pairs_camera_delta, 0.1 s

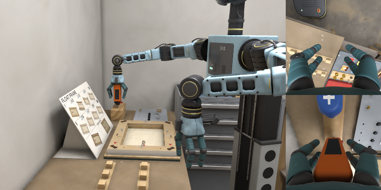R -158 4 1650, -2 98 22, 100 3 -5, 66, tips 19 -41 132, 19 41 131, -19 40 131, -19 -41 131. L 143 192 816, -1 97 22, 24 22 -95, 59, tips 18 38 131, 19 -38 131, -19 -38 131, -19 38 131. Base. Camera 503, 1 -98 -22

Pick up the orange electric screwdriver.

R: position x=+0 y=+0 z=+0 grip=-7 thumb thumb_x=+0 thumb_y=+4 thumb_z=+0 index index_x=+0 index_y=-2 index_z=+0 middle middle_x=+0 middle_y=-5 middle_z=+0 ring ring_x=+0 ring_y=+5 ring_z=+0 | L: position x=+0 y=+0 z=+0 grip=+1 index index_x=+0 index_y=-1 index_z=+0 middle middle_x=+0 middle_y=+0 middle_z=+0 ring ring_x=+0 ring_y=+0 ring_z=+0 | base forward=+0 left=+0 turn_left=+0.0
